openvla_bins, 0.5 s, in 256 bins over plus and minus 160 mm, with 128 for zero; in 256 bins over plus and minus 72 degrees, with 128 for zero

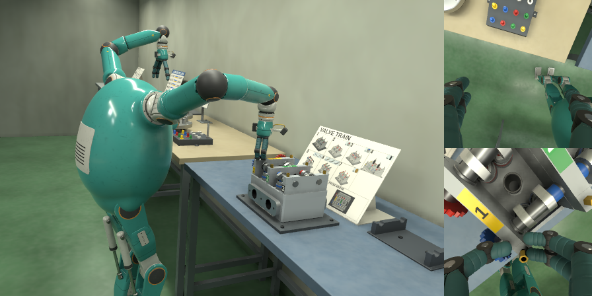R 148 42 1400, -7 97 24, -27 21 -94, 15, tips 0 -16 129, 12 15 130, -12 17 132. L -334 -394 2074, -7 97 24, 59 24 -77, 126, tips 0 75 145, 12 -74 147, -12 -74 147. Base. Camera 1400, 7 -97 -24

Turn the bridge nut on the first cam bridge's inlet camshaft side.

107 126 129 128 128 128 26 128 128 128 128 128 128 128 126 127 128 128 128 128 128 128 255 128 128 128 128 128 128 128 128 128 128 128 128
